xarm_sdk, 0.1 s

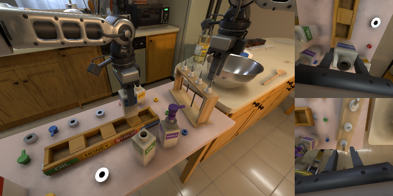R 433 -312 224, 0 0 -100, 50 -87 0, 34. L 461 -20 150, -1 0 -100, 97 26 -1, 52. Base. Camera 123 -18 424, 75 -16 -64, -21 -98 0
right.set_servo_cartesian([433.3, -312.2, 223.8, 179.9, 0.3, 29.9])
right.set_gripper_position(263)
left.set_servo_cartesian([460.8, -19.9, 150.4, -179.6, -0.2, 104.9])
left.set_gripper_position(400)
base.move(0.0, 0.0, 0.0)

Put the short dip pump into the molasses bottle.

right.set_servo_cartesian([433.1, -312.2, 223.9, 180.0, 0.2, 29.9])
left.set_servo_cartesian([464.3, -65.6, 142.4, -180.0, 0.0, 107.4])
left.set_gripper_position(353)
base.move(-0.2, 0.0, 0.0)
